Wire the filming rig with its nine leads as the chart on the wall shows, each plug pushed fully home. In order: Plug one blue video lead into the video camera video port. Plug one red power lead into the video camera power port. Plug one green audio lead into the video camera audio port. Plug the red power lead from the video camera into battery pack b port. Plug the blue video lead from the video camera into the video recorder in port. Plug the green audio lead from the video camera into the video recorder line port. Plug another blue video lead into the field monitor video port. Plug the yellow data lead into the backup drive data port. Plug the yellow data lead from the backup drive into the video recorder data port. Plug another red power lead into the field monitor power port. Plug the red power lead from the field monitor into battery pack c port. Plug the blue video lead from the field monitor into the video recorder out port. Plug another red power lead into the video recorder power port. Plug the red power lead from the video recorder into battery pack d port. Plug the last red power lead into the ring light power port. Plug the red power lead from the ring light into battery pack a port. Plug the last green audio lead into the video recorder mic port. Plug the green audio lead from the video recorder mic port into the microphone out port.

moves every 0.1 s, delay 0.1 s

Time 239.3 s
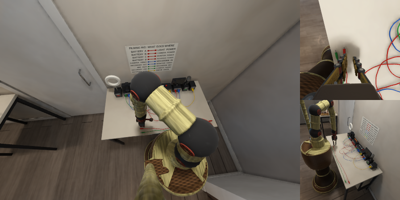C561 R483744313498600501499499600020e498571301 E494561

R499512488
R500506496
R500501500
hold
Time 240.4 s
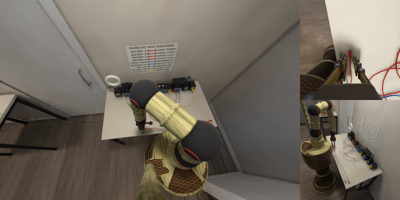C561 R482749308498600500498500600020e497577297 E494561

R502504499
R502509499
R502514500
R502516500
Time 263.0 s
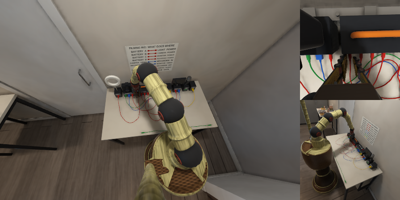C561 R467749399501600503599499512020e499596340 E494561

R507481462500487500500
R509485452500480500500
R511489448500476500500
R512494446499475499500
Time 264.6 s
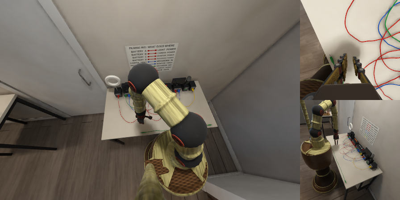C561 R482741319498600501513499599020e497569305 E494561

R509509457499485500500
R506514469499492500500
R504515480499497500500
R503511490
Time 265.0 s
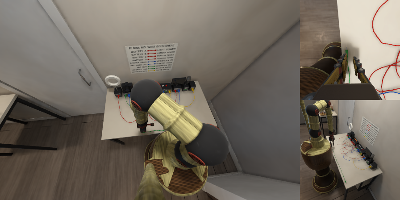C561 R485745302498600500490499599020e499573293 E494561

R501505496
hold
hold
hold
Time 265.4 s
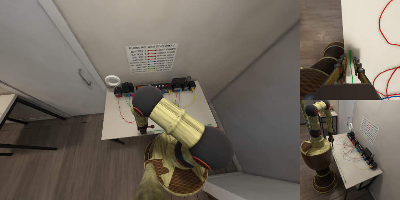C561 R486749299498600500489500599020e500577290 E494561

hold
hold
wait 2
R502504500
R503510500
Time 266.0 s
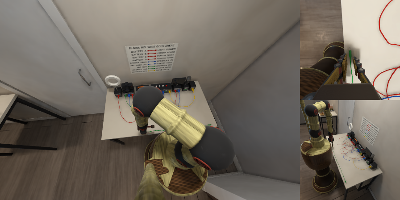C561 R486749299498600499489500599020e501577290 E494561

R503515500
R502516500
R501514499
R501510499
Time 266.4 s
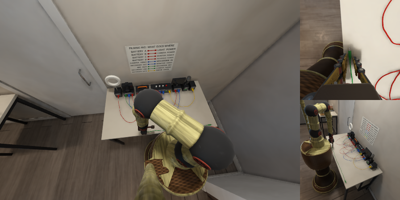C561 R487755300498600499489501599020e501583290 E494561

R501505499
hold
hold
R501500499501500501490
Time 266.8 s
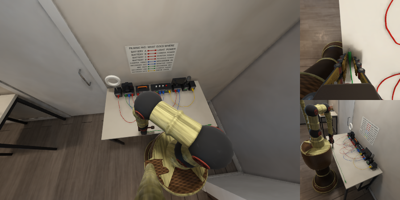C561 R486758300498600499489501599020e500586290 E494561

R501500499501500501490
R501500499500500500480
hold
hold
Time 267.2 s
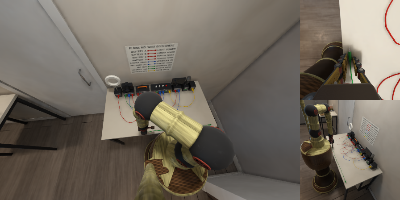C561 R486758300498600500490500599016e500586291 E494561

hold
hold
hold
hold
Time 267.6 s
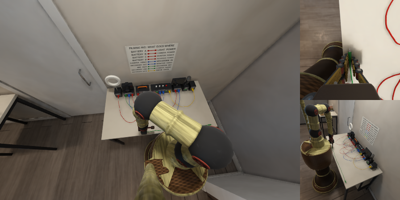C561 R486758300498600499490500599010e500586290 E494561

hold
R501492499
R502483501
R505473508500503501500
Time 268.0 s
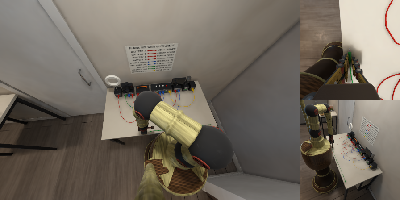C561 R487757300498600499489500599010e501585290 E494561

R510468518500508500500
R518474535500515500500
R524486548500520499500
R528493556500523499500
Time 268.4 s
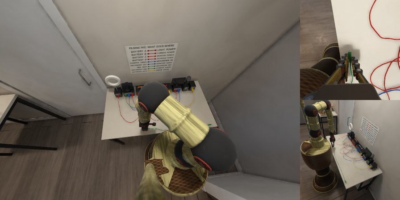C561 R490746308497600500500500600010e506574295 E494561

R529495556501524499500
R530495555501524499500
R531496552501524499500
R532497551501524499500
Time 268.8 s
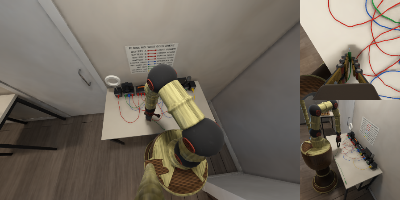C561 R501743331497600500533501594010e514572312 E494561

R533497550501524499500
R534498549501523500500
R534498547501523500500
R535498545501523499500
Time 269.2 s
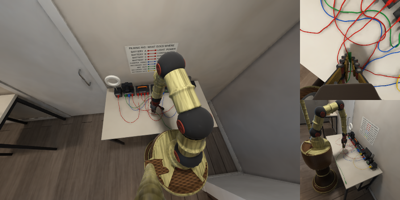C561 R513742353497600501563501578010e524571326 E494561

R535499545501523499500
R536500544501522499500
R536500542500522500500
R537500541500522500500
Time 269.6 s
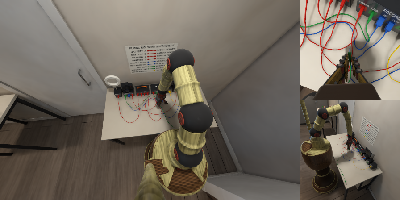C561 R527742372498600502585500553010e535574334 E494561

R536500540501521499500
R536501540501520499500
R533503539501519499500
R527510535501514500500
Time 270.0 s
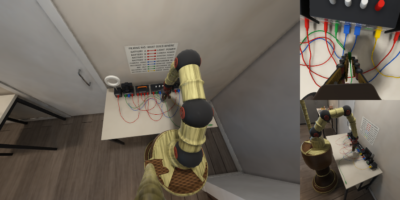C561 R542742389499600502597501525010e544579340 E494561

R519516529501508499500
R511516521
R505511516
R502504510
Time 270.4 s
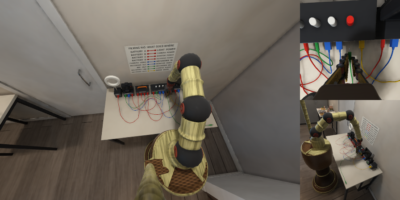C561 R550749401500600502599500511010e549589345 E494561

R500500505
Re501502512
R500499500
hold
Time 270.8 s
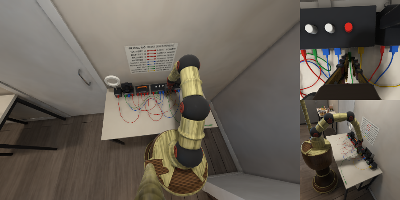C561 R551750405500600503599500511010e550591347 E494561

hold
hold
hold
R499498498
hold
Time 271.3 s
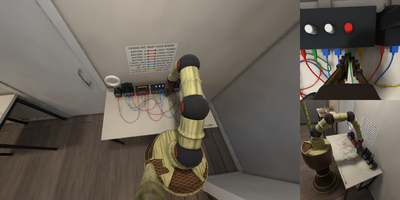C561 R551750405500600503599500511010e550591348 E494561

hold
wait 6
R500498500
R500498501
R500498503500499500500
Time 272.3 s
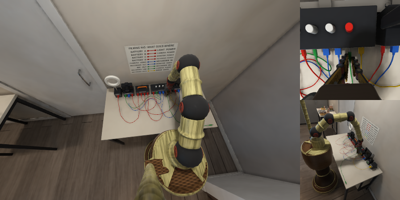C561 R551750405500600503599500511010e550591347 E494561

R500498505
R499498507
R499497509
R499496511
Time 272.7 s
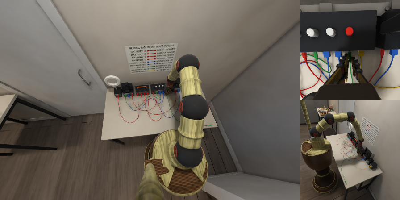C561 R550750407500600502599500512010e549592348 E494561

R499496511
R499496508
R499496508
R499496509
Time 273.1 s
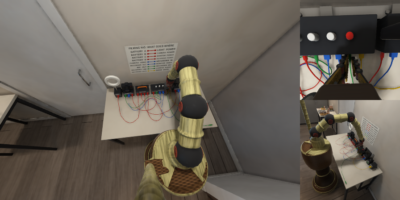C561 R550750409500600501599500512010e549593350 E494561

R499496510
hold
hold
R500497502503500500510
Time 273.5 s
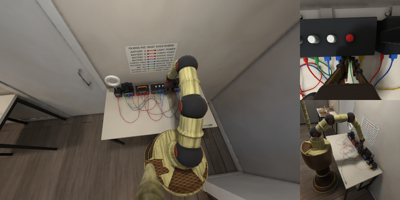C561 R550750411500600501599500512010e549594350 E494561

R500498499503500500509
R500499498
R500498497
hold
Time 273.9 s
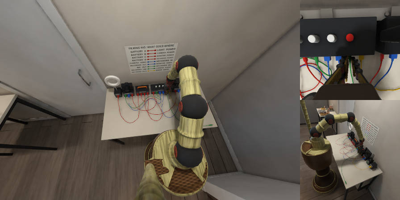C561 R550750410500600503599499512010e549593349 E494561

R501498498
hold
hold
R500498499
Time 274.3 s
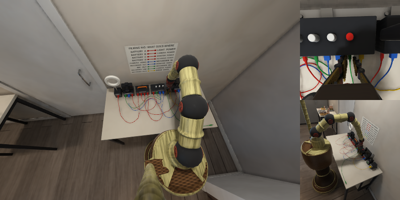C561 R550750409500600503599499512019e549593349 E494561

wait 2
R501493495
R504487489500501500500
R514482479500506500500
R526482469500511500500
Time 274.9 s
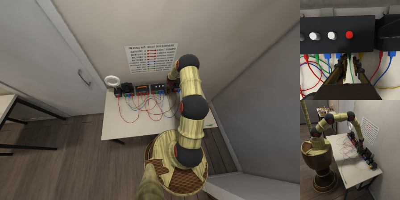C561 R551748407500600503599499511019e550590347 E494561

R539486462500516501500
R546490459499520501500
R549494459499521500500
R548496460499521500500
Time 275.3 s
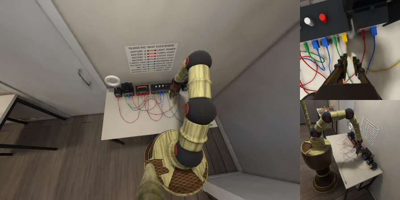C561 R565742393500600504599500489019e559581341 E494561

R547498458499521500500
R548498458499521499500
R548498458499521499500
R548499458499522500500
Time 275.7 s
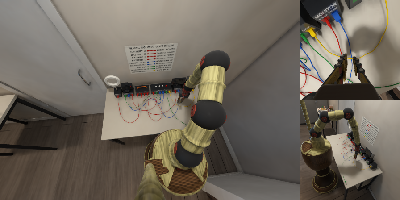C561 R585741376501600503592501460019e572576333 E494561

R548499459499522500500
R548499458499521499500
R547498458499521499500
R547498458499521499500
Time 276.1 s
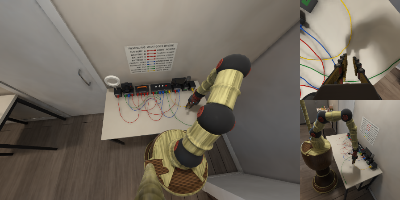C561 R605741359501600502574501433019e587574324 E494561

R547499459500521499500
R547499459500521499500
R546499460499520499500
R545499461499519500500
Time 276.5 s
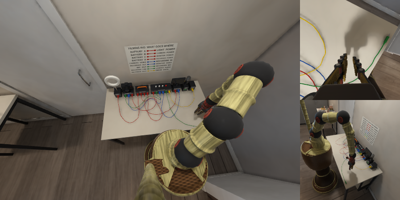C561 R625742342501600502551501414019e601574313 E494561

R543499462499519500500
R541500464499518499500
R537504467499515499500
R533510471499511499500
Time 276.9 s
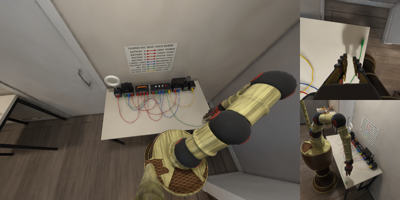C561 R643742327501600501525501403019e612575302 E494561

R525514478499507499500
R516515485
R508511493
R502506497
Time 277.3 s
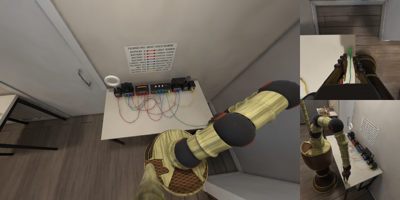C561 R653748318501600500514500401019e620581297 E494561

R500501499
hold
hold
hold
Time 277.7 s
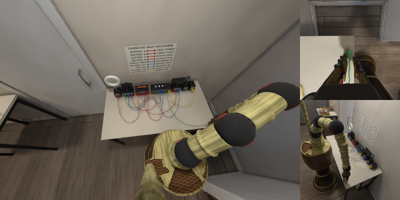C561 R654750317502600500514500401019e621582297 E494561

hold
R499499500
hold
hold
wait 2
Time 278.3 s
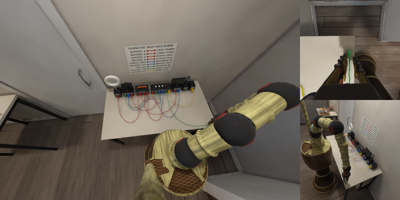C561 R654750317502600500514500401019e621583297 E494561

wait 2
R499503500
R499509501500501500500
R498514501
R499515500501501500500
R499513499
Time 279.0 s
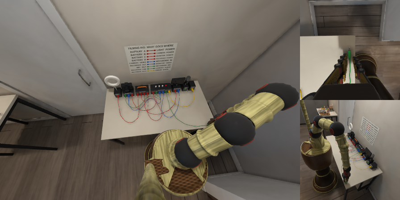C561 R654754318502600500513500401019e623586299 E494561

R499510499
R499504499
hold
R499500499500500499491
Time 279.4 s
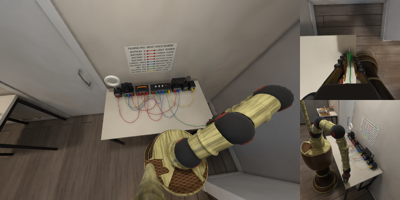C561 R654758318501600501513500401019e624590299 E494561

R499500499500500499491
R499500499500500500491
hold
R499500498500500500484
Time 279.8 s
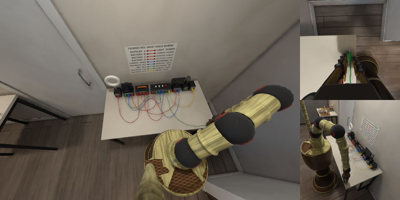C561 R654758318502600501513501401016e625590299 E494561

hold
hold
hold
hold
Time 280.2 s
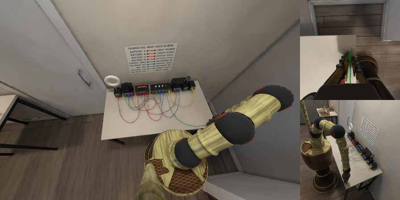C561 R654758318502600501513501401010e625590299 E494561

hold
hold
hold
R499492499
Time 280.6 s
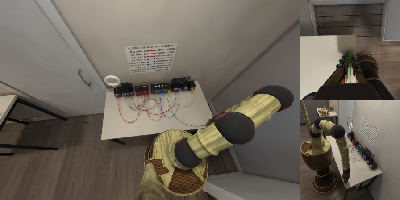C561 R654758318502600501513501401010e625590299 E494561

R499484500
R496471507500496500500
R491464515500491500500
R484467530499484500500
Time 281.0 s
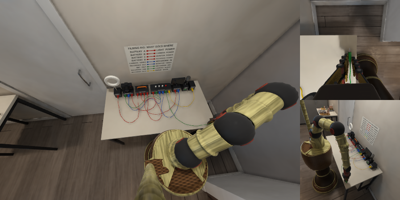C561 R653751320502600501516501401010e621585299 E494561

R478477542499478500500
R476486549500475500500
R476490550501475500500
R476494548501474501500
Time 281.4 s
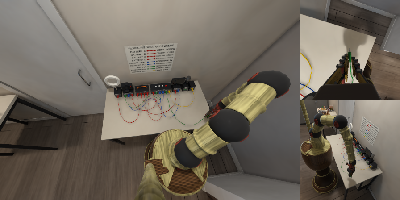C561 R645742338503600500546499411010e612578307 E494561

R475497548501474501500
R475499548501474500500
R475498549501474500500
R475498549501474500500
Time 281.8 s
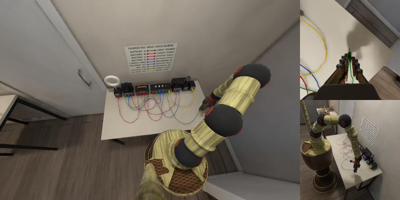C561 R635742358502600501576499435010e603579318 E494561

R475498549501475501500
R475499549501475501500
R475498549501474500500
R475499548501474500500
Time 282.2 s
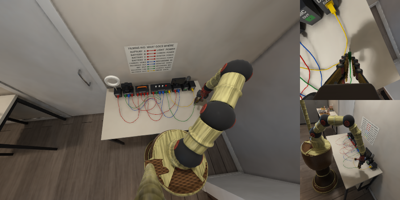C561 R625741379501600501595500467010e595583328 E494561

R476499548502475500500
R476503546501477501500
R478506543501480500500
R482513534501487500500
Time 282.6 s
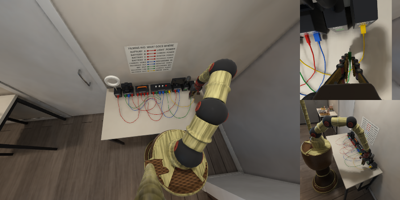C561 R615743399500600502600500503010e588590337 E494561

R486518525502494500500
R491515517
R495507512501500500500
R498500507
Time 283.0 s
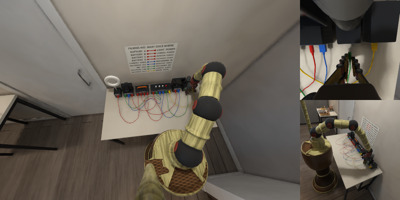C561 R610749409500600503599500511010e585599343 E494561

R499499502
hold
R499498500
hold
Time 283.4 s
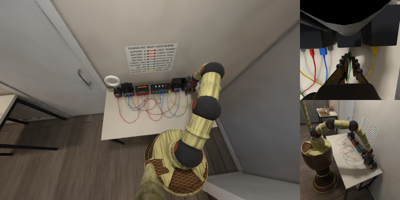C561 R610750411500600503599500511010e584601345 E494561

hold
hold
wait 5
R500497500500499500500
R500497503
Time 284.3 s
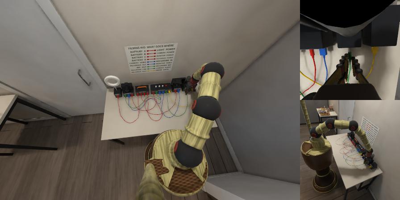C561 R610750411500600503599500511010e584601345 E494561

R499497505
R497498506
R497498508
R498497510
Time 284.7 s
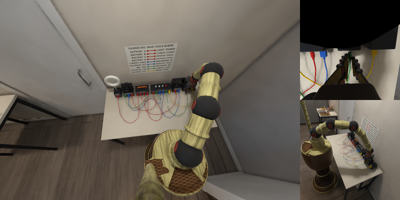C561 R609750414499600502599500512010e584602346 E494561

R498495510
R499495507
R499495507502499499500
R499495508
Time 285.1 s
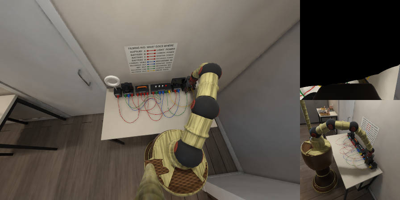C561 R609750416499600501599500512010e583604347 E494561

R498495509
hold
hold
hold
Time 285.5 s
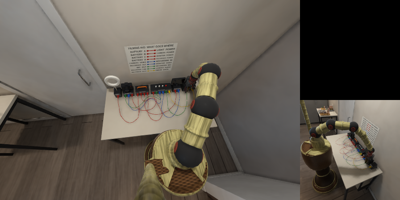C561 R609750417500600501599500512010e583605348 E494561

R499497502502500500510
R499498499502500500509
R500498497
hold
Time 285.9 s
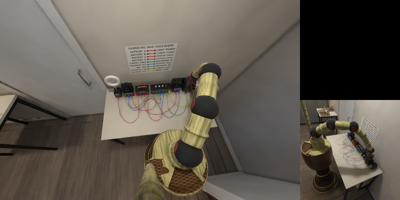C561 R609750417500600502599499512010e583604347 E494561

R499498497
hold
hold
hold
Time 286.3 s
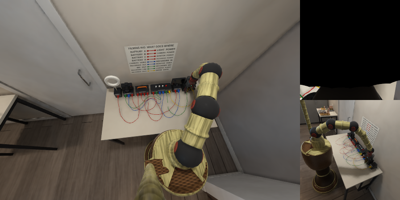C561 R609750416500600503599500512019e583603346 E494561

hold
hold
R500492495
R500485489500500500540
R501474481500500500540
